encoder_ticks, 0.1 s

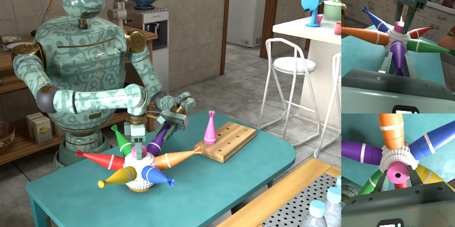R joints 92 10 -77 66 -144 117 135, 603 -49 138, -1 1 -100, 87 -50 -1, 49. L joints 25 18 -9 107 97 -80 -28, 538 94 122, 37 -86 -35, -92 -39 -1, 32. Torso joints 218. Base. Camera 1556 -627 803, -72 54 -42, 60 80 0
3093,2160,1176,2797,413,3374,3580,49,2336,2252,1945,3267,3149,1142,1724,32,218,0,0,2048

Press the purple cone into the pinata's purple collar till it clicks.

3092,2160,1173,2795,409,3373,3583,44,2336,2257,1947,3269,3154,1140,1727,55,218,0,0,2048
